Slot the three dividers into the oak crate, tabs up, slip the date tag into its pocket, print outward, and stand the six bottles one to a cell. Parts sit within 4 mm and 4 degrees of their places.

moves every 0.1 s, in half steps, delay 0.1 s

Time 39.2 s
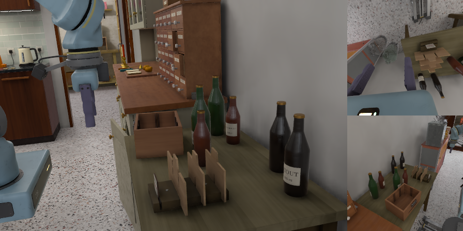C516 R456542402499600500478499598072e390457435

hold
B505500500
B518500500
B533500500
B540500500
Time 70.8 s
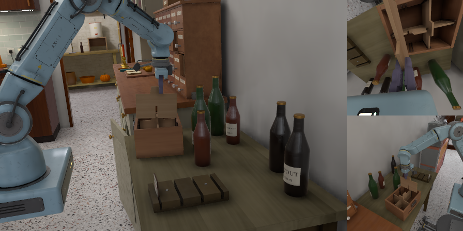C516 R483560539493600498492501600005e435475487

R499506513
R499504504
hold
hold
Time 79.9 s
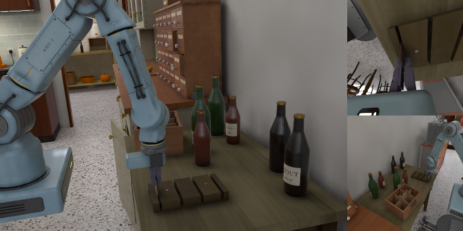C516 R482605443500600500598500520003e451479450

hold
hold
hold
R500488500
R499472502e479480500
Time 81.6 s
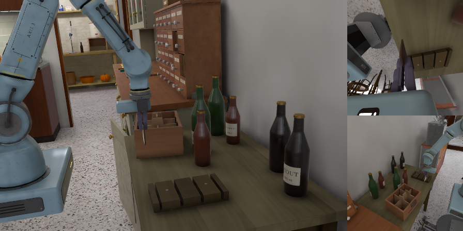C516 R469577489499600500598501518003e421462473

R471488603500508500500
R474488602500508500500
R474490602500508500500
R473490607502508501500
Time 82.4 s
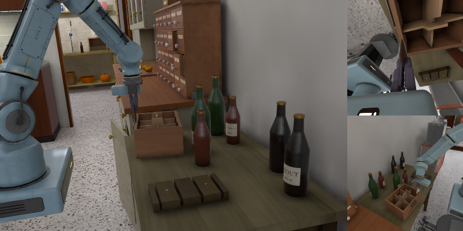C516 R457573535500600499600501507003e414467494

R480512578
R485512556
R492508533
R497506513
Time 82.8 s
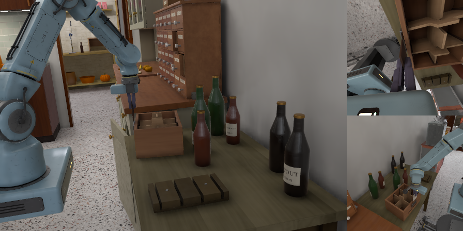C516 R454576548499600499600501507003e413471502

hold
R502500501
hold
R500500500
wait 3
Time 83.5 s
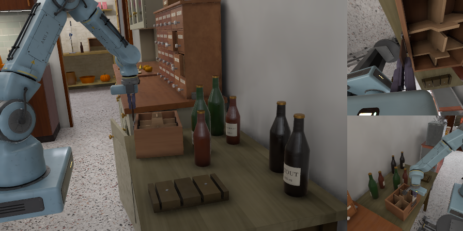C516 R453576549499600500600501507003e413472503

R500504500
R500508500
R500512500
R500512500
R502514501
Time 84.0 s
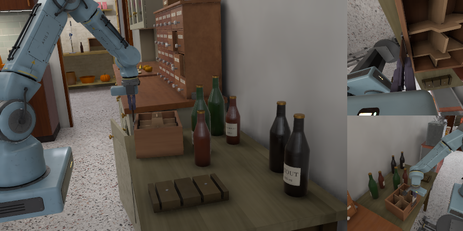C516 R454578549500600500600500507003e414472504

R503514500
R503514500500498500500
R503512500
R500510500
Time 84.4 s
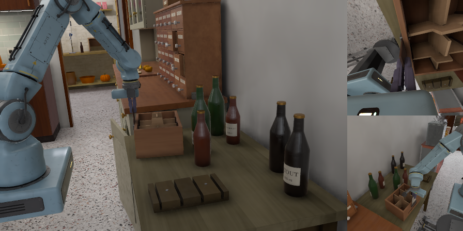C516 R454581549499600500600501508003e415474505

R500510500
R500514500
R500518500
R498516499
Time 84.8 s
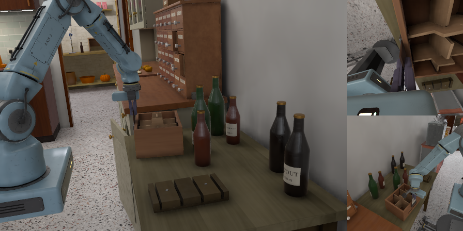C516 R454584549500600500600501508003e416475506

R500512500
R500512500
R499512502
R499508502
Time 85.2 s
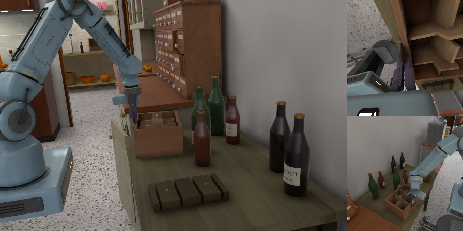C516 R454587549499600499600501508003e417476508

R500504500
hold
hold
R500500500
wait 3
R500500500500500500510
hold
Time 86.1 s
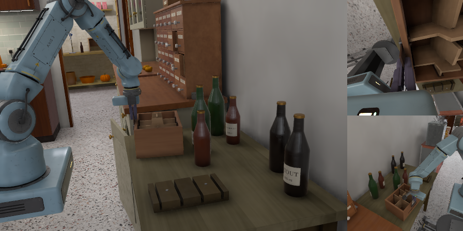C516 R454587549499600500600501508003e417477508

hold
hold
hold
hold
R503488500
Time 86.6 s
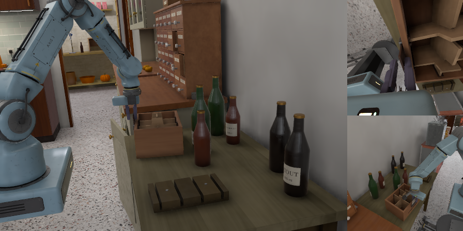C516 R454587549499600500600501508016e417477508

R503472500
R505450497
R514432493503502500534
R537428479511510499500
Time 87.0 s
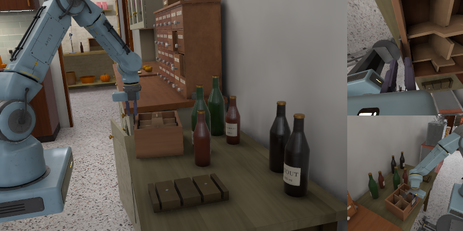C516 R455579549500600500600500508016e415472503

R563434465521518500500
R579446458531524501500
R589454459535528499500
R592458461538530496500
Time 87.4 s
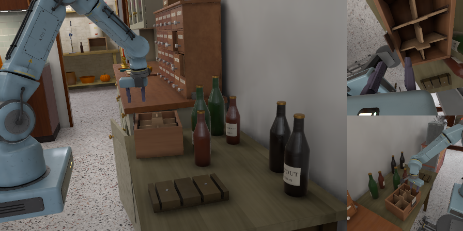C516 R469566541501598518600501493050e419467488

R595458464538530493500
R597460465538530490500
R601460466539530489500
R600462468536528486500
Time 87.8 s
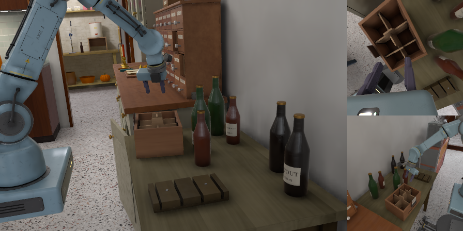C516 R490557534513589544596501470050e426465476

R604464466534528485500
R601470466527524487500
R597480465519518490500
R575498475511508494500
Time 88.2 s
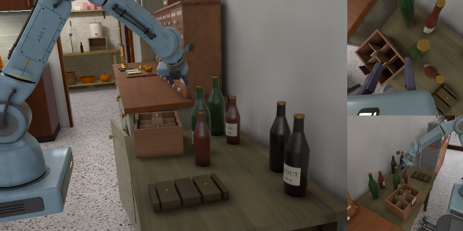C516 R513549526531575559588501453050e435468468

R553514482504502498500
R528518490
R508514497
R500508500
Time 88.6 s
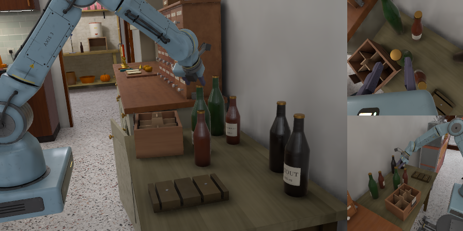C516 R523552523533572560587501451050e441472467

hold
hold
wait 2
R503508508
R507520519500500500491
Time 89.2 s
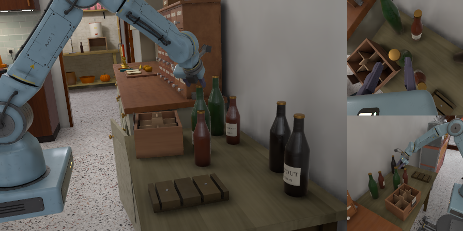C516 R523552523533572560587501451050e442473467

R506530529
R506532532
R505524525
R501514514
